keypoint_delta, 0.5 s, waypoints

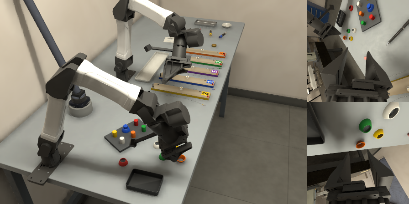R 45 749 742, 50 84 21, -9 -20 98, 51. L 27 640 1048, -16 68 -71, -11 71 70, 54. Camera 809, -2 58 81, 100 3 0

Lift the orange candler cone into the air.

R521521510515491504482510500
